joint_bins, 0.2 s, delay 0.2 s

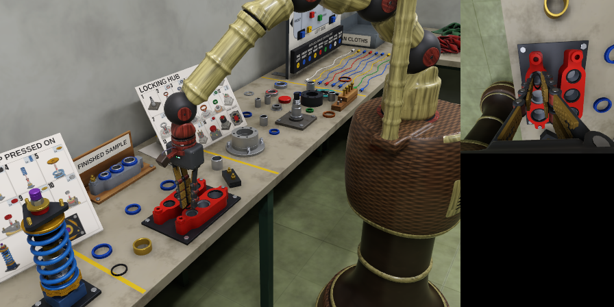R joints -70 44 23 66 0 47 146, 273 674 87, 0 0 -100, 97 25 0, 16. Torso joints 258. Base. Camera -621 1229 799, 69 -54 -48, -64 -77 -5

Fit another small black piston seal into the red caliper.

128 127 129 129 128 127 128 23 128 128 128 128
